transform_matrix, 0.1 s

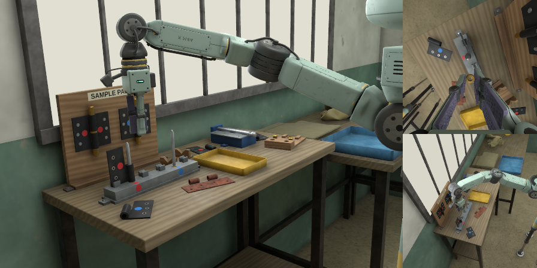R 634 482 170, 0 0 -100, 99 -11 0, 16. Base. Camera -300 841 390, 84 -49 -24, -51 -86 -4
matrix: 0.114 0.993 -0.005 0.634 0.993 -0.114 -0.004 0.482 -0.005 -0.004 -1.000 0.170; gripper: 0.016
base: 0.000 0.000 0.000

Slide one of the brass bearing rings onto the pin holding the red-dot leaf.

matrix: 0.138 0.990 0.002 0.632 0.990 -0.138 0.000 0.506 0.000 0.002 -1.000 0.168; gripper: 0.000
